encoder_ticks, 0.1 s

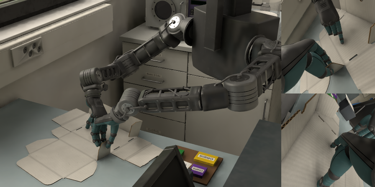R joints 35 38 -35 98 71 -71 -62, 574 -170 12, 34 -3 -94, 3 100 -2, 70, tips 13 -9 122, 15 108 123, 6 44 74, -10 40 66. L joints 89 23 -100 77 102 -41 -36, 626 -16 58, 21 3 -98, -17 99 0, 7, tips 15 -35 125, 21 -57 126, 4 -58 125, -12 -59 122. Torso joints 271. Base. Camera 1294 1048 859, -55 -71 -43, -79 62 -1
2450,2485,1653,3163,2855,1241,1340,70,13,-9,122,15,108,123,6,44,74,-10,40,66,3060,2308,905,2925,3207,1577,1642,7,15,-35,125,21,-57,126,4,-58,125,-12,-59,122,271,0,0,2048

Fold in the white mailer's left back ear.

2436,2484,1634,3154,2846,1236,1327,55,18,-7,123,29,104,125,6,44,74,-10,40,66,3060,2308,905,2925,3207,1576,1642,0,15,-40,125,21,-51,126,4,-53,125,-12,-54,122,270,0,0,2048
